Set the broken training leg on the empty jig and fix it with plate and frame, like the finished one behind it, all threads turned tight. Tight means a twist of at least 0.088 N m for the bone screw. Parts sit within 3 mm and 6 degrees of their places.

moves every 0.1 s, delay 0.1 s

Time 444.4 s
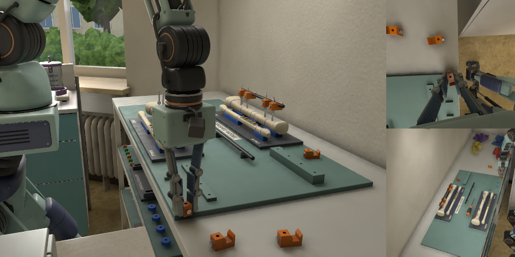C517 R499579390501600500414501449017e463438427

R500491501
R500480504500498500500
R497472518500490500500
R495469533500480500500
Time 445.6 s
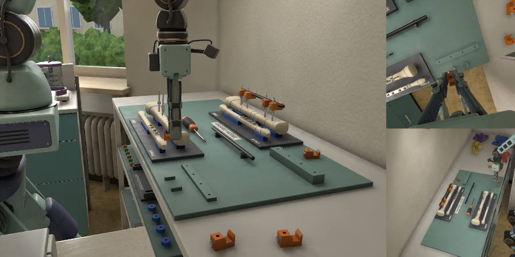C517 R492555434501600500528500404017e432421438

R494488542500451501500
R494488542501450500500
R494489541501450500500
R494489541501450500500
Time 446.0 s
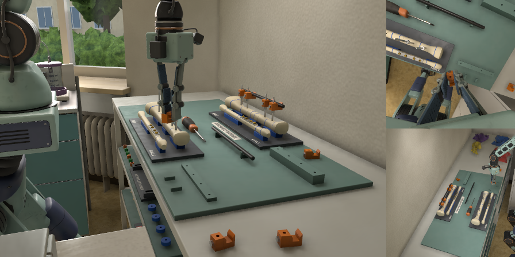C517 R488550452501600500586499449017e426420439

R493488541500450501500
R493488541500450501500
R494489542501451501500
R494489543501450500500
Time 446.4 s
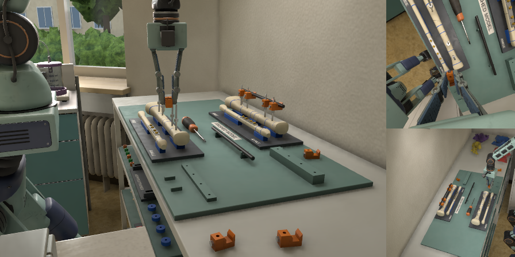C517 R485545471500600500597500523017e423420441

R493488544501450500500
R492487546500450500500
R493487548500451500500
R493487551501450501500
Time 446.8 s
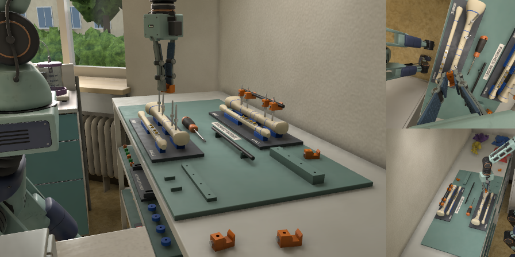C517 R482539491501600500554500584017e424420444

R492490553501452501500
R491494556501454500500
R492506549500464500500
R493517540501474500500
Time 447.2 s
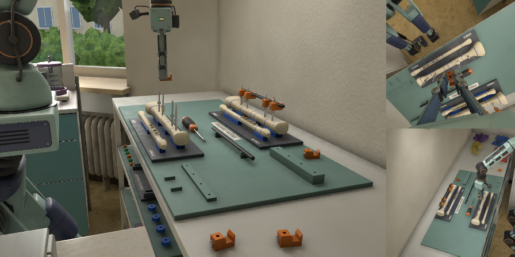C517 R477536514500600500486500599017e430423451

R496521523501486500500e512509517
R499517508501495500500
R500510501
hold
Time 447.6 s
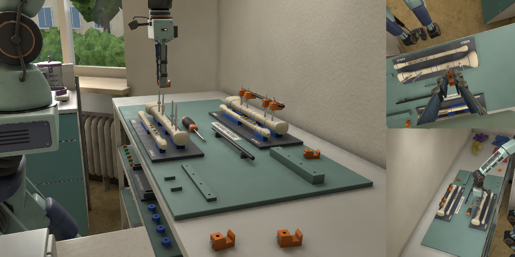C517 R476544523500600500468500595017e437427459

hold
hold
hold
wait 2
R498500507
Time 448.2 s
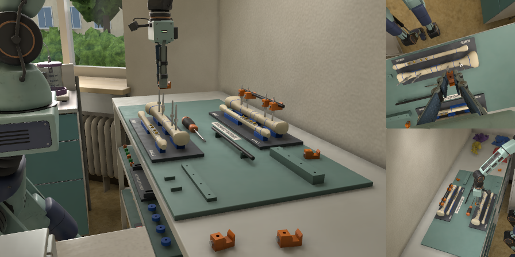C517 R476544523500600500469500595017e437427459

R495500514
R494502518500500499500
R493503520
R494504516
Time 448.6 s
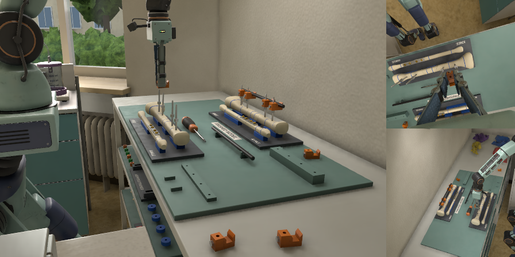C517 R474545529501600500469500595017e438428462

R496503511
R499502505
hold
hold
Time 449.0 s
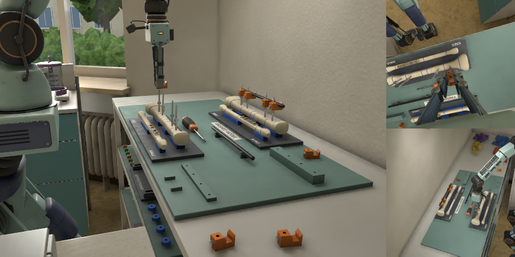C517 R472546533501600500469500595017e439430465

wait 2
R500501500
R500502500
R500503500
R500503500
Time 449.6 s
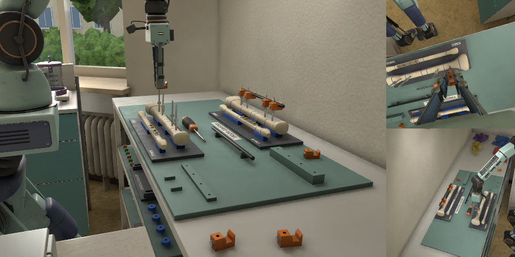C517 R472546533501600500469500595017e439430465

R500503500
R500503499
R499503499
R500504500
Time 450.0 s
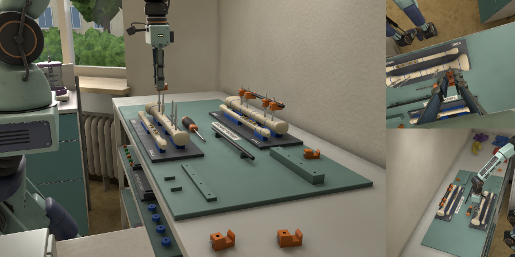C517 R472548533501600500469500595017e440430466

R500504500
R500505500
R500505499
R500505499
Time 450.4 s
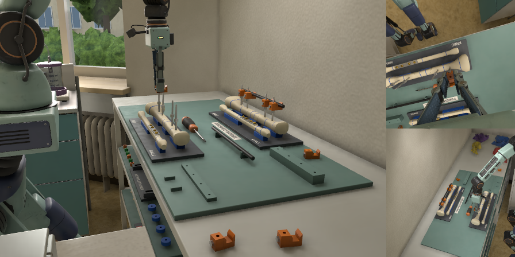C517 R472550532501600500469500595017e440431466

R500504499
R499504499
R499505499
R500505500
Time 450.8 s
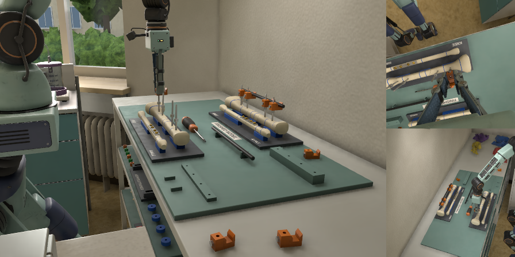C517 R472552532501600500469500595017e441431467

R500505500
R500505499
R500505499
R500504499
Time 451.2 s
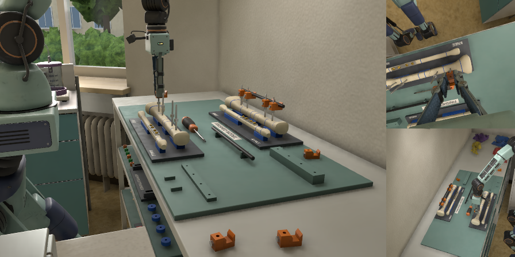C517 R472554532501600500469500595017e442432467

R500504500
R500503500
R500503500
R500503500
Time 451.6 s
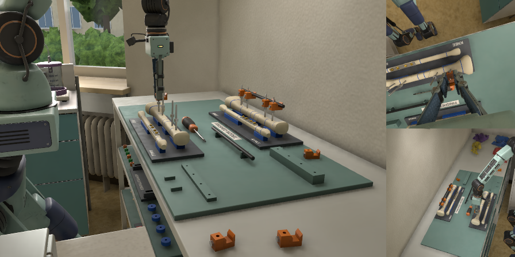C517 R472556532501600500469500595017e442433468

R500503500
R500502500
R500501500
R500501500
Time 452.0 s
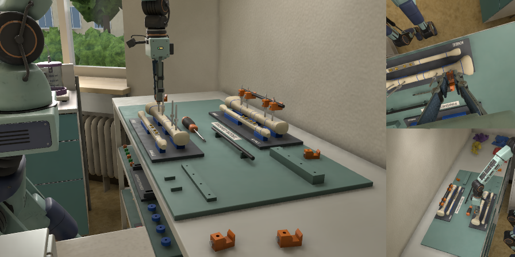C517 R472557532501600500469500595017e443433468

hold
hold
R500501500500500500512
hold
hold
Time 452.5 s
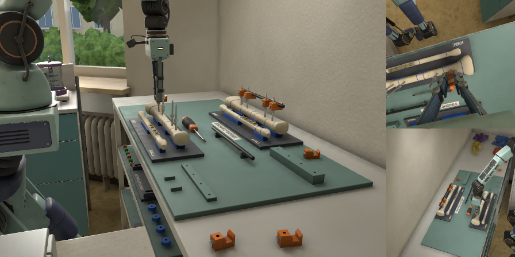C517 R472557532501600500469500595019e443433469

hold
hold
hold
R500492500
R500484500
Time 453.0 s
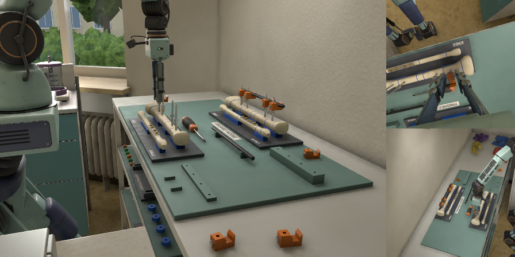C517 R472558532501600500469500595029e443433469

R500478500
R501477499500501500500
R507475495500504500500
R515476489500509499511
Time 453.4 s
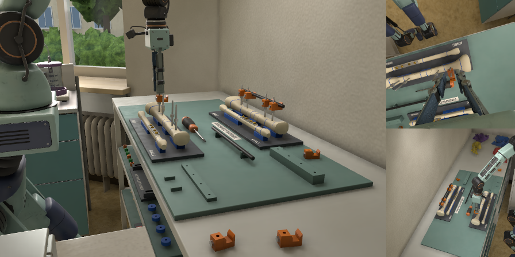C517 R472549532501600501469500595029e440430465

R531484479500519499500
R543495470500530499500
R550504465501539499500
R549509465501544498500
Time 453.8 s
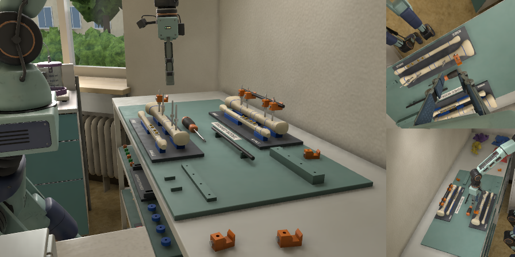C517 R485542523502600500497500600040e439428460

R548511466501548497500
R545511469502548497500e511506504
R544510470503549497500e511507505
R543509471503549497500
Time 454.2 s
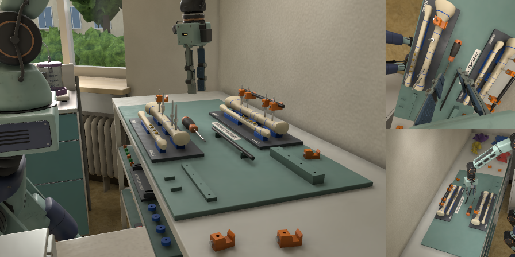C517 R506546508505600500563497578040e445431460

R542510470503549498500
R542510471504550497500
R541510471504549497500
R541509471504550497500
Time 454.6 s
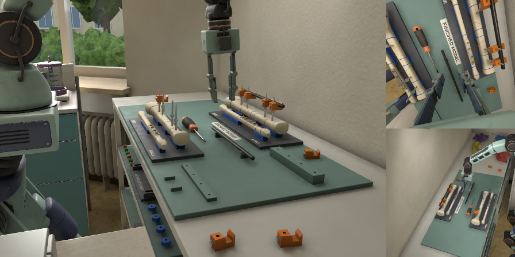C517 R525551496508600501599492513040e452435462

R542510470505549497500
R543510470505549497500
R546510468506549497500
R547511468506547497500e526526504
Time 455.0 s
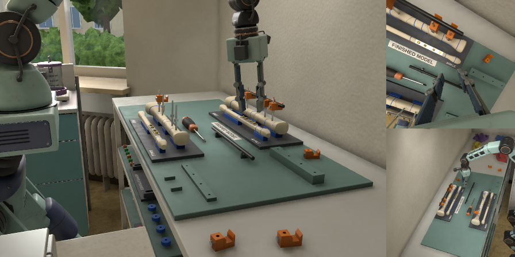C517 R544555483512599500580491441040e461443464

R547513466506544497500
R547515467506541497500
R544517469505534498500
R536518475504524498500
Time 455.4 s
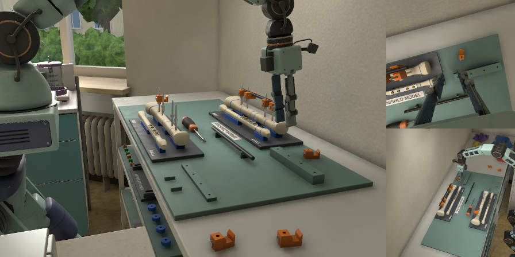C517 R565560468515599501525497403040e474456464

R524518484502514498500
R511515492501506499500
R504508498500502499500
hold
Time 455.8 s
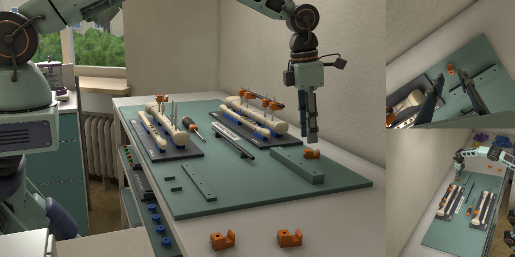C517 R576568461516599501500501400040e483468460

hold
hold
hold
hold
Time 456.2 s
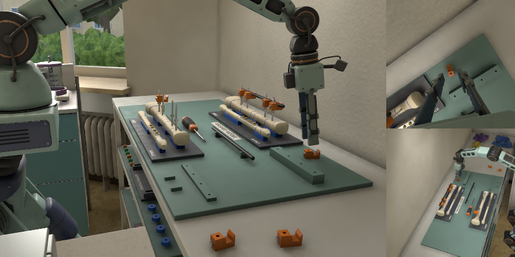C517 R576569461516599500500500400040e483468460

hold
R500506500
R500513499
R499519499500501500500
R499520500
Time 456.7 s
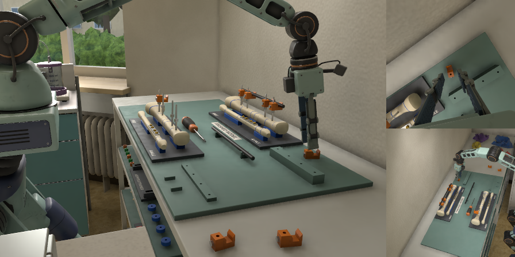C517 R577572460516599500499500400040e484469460

R500516501
R500510500
R500505500
hold
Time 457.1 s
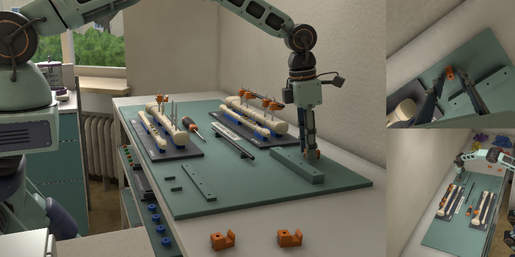C517 R576578461516599500499500400040e485473461

hold
R500500500500500500469
hold
hold
hold
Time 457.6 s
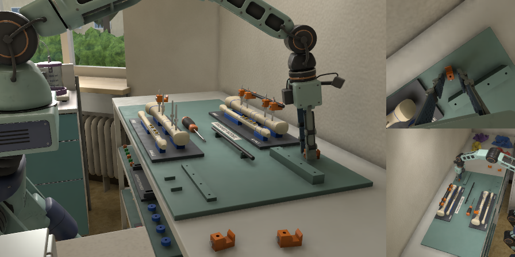C517 R576579461516599500499500400035e485473461

hold
hold
hold
hold
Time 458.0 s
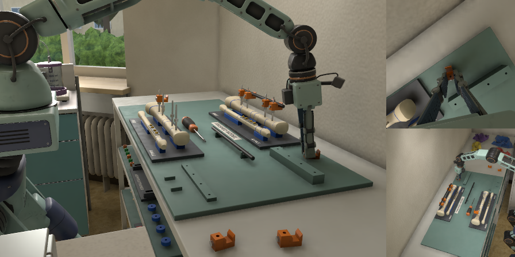C517 R576579461516599500499500400017e485473461

R500490500
R497480502
R484471509500499500500
R470469518500498501500
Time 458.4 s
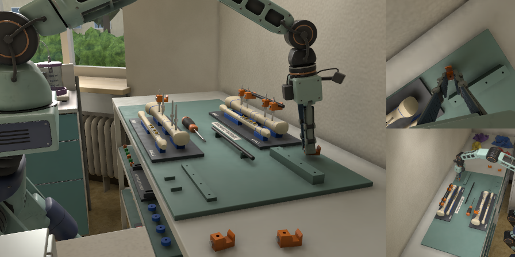C517 R576574461517599500499501400017e484470461

R459471525500497501500
R452477529500496501500
R448481531500495501500e459464516
R447483532499495501500
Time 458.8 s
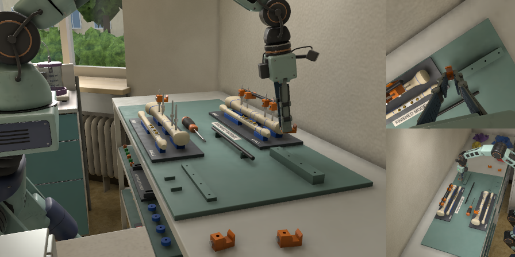C517 R559563471517599502503501400017e470452466

R447484532499495501500
R448485531500494501500
R448485531500493501500
R448485532500494501500
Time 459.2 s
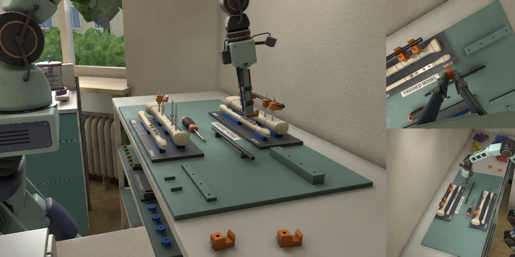C517 R536555484517599502511501401017e451439470

R447485532500494502500
R448485531500494502500
R448485532500494501500
R448485532500494501500
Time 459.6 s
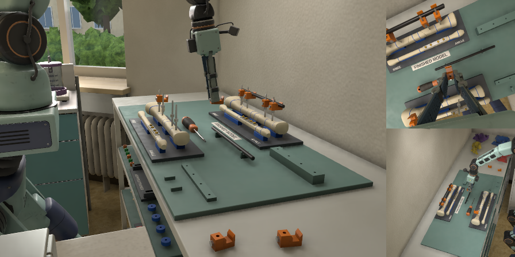C517 R513549498516599504521501402017e435430468

R448486531500495501500
R450487530500495501500
R452492529500496500500
R460498524500497500500
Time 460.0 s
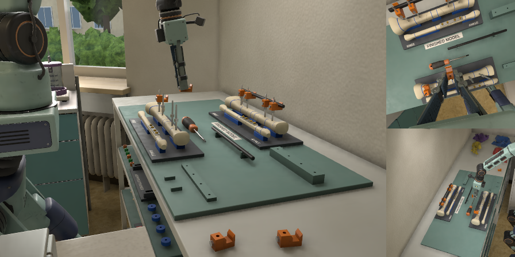C517 R490542511515599505529501404017e421424463

R473505517
R485509509
R494507504
R499502501
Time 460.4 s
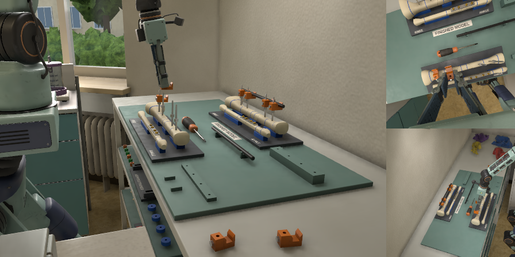C517 R477544519515599505531500405017e417423463

hold
hold
hold
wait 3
R499501500500500498500
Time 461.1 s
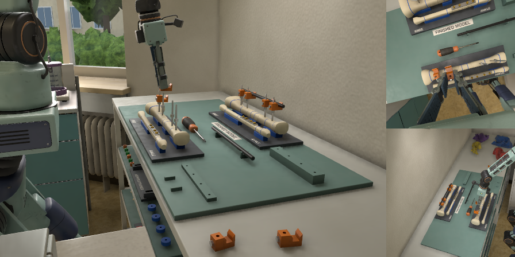C517 R476544519515599506531501405017e417423463

R498502500501500497500
R498502500501500496500
R499502500500500497500
R500503500
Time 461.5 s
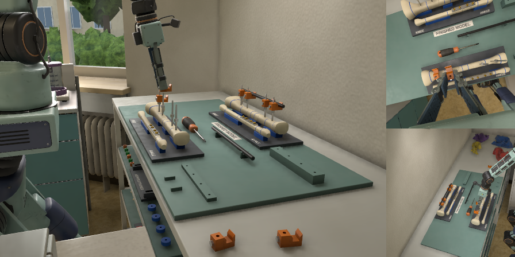C517 R476545519520598507531500405017e416423463

R500503500
R500503500
R500503500
R500500500
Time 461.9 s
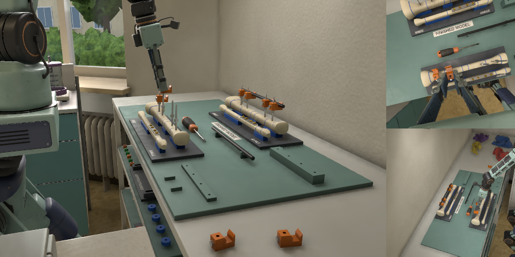C517 R476546519520598506531500405017e416423463

hold
hold
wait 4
R500498500
R500497500
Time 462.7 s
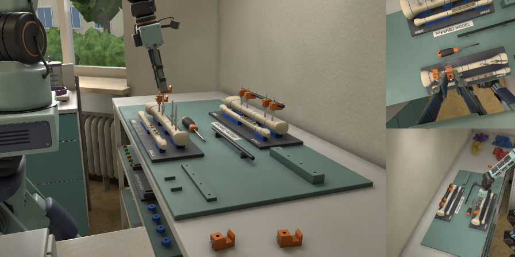C517 R476546519520598506531500405017e416423463

hold
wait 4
R500501500
R500502500
R500503500
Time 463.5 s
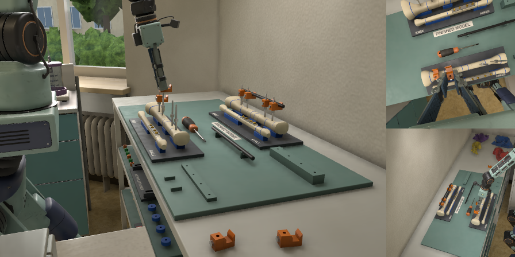C517 R476546519520598506531500405017e415423463

R500503500
R500503499
R500503499
R500504500
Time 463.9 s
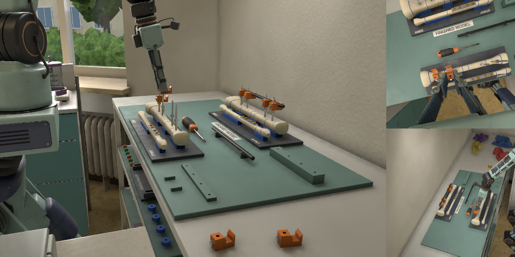C517 R476547519520598506531500405017e416423464

R500504501
R499505501
R499505501
R499504501
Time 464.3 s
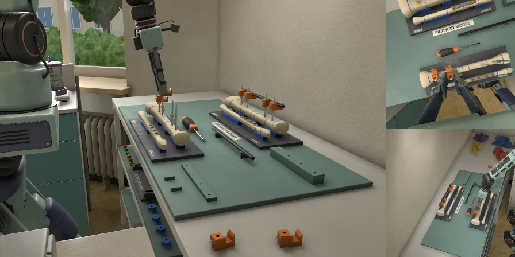C517 R476549519520598506531500405017e416424465

R500504500
R500505500
R499505501
R499505501
